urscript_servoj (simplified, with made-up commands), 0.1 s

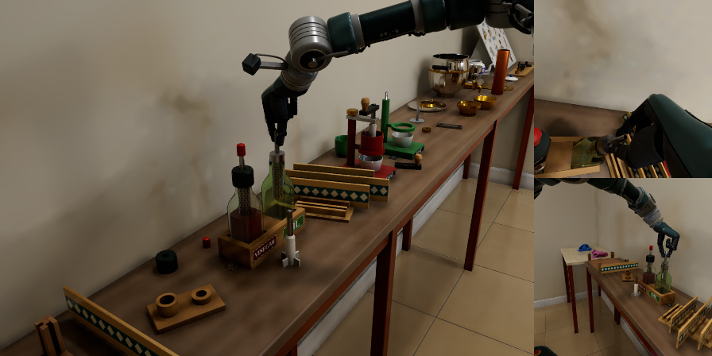R joints 44 101 -58 98 -121 58 -107, 414 -617 221, 2 0 -100, 51 -86 1, 2, tips 15 33 125, 16 56 126, 7 45 65, -10 42 58, -22 41 52. Torso joints 710. Base. Camera 320 278 533, 12 -90 -41, -99 -11 -4
servoj([0.7620, 1.7694, -1.0071, 1.7142, -2.1079, 1.0184, -1.8656])
rq_move(251)
set_thumb([0.015, 0.033, 0.125])
set_index([0.016, 0.056, 0.126])
set_middle([0.007, 0.045, 0.065])
set_ring([-0.010, 0.042, 0.058])
set_little([-0.022, 0.041, 0.052])
set_torso([0.710])
set_base([0.000, 0.000, 0.0000])

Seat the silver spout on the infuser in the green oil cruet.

rq_move(243)
set_thumb([0.015, 0.031, 0.125])
set_index([0.016, 0.058, 0.126])
set_little([-0.021, 0.041, 0.053])
set_base([0.000, 0.000, 0.0001])
